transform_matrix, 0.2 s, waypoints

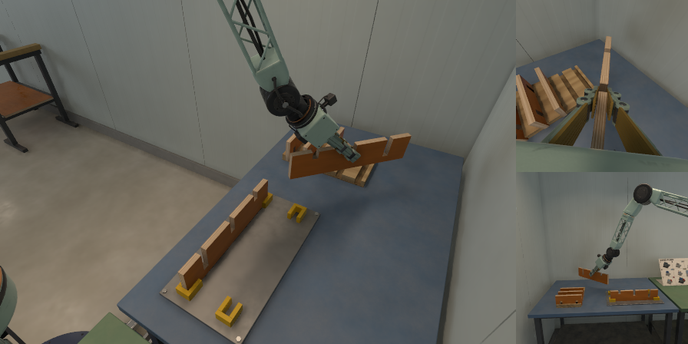R 902 -629 186, 54 -48 -69, -69 -72 -4, 18. Base. Camera 86 -778 743, 67 40 -63, 50 -86 -1
matrix: 0.477 -0.691 0.543 0.902 -0.500 -0.721 -0.480 -0.629 0.723 -0.042 -0.690 0.186; gripper: 0.018
base: 0.000 0.000 0.000

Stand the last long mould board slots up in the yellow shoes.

matrix: 0.399 -0.796 0.455 0.886 -0.565 -0.604 -0.561 -0.624 0.722 -0.034 -0.691 0.188; gripper: 0.009
